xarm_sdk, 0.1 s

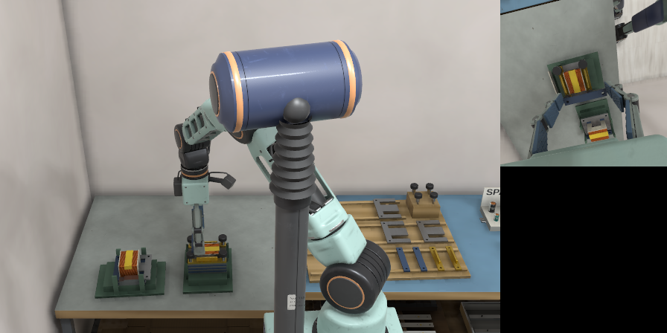R 428 300 131, 0 -1 -100, -100 -1 0, 95. Base. Camera -963 244 1170, 85 -4 -52, -6 -100 -1
arm.set_servo_cartesian([427.9, 300.3, 130.5, 179.8, -0.7, -89.6])
arm.set_gripper_position(586)
base.move(0.0, 0.0, 0.0)

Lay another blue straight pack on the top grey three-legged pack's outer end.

arm.set_servo_cartesian([426.2, 364.2, 128.6, 180.1, -0.1, -89.2])
arm.set_gripper_position(528)
base.move(0.0, -0.1, 0.0)
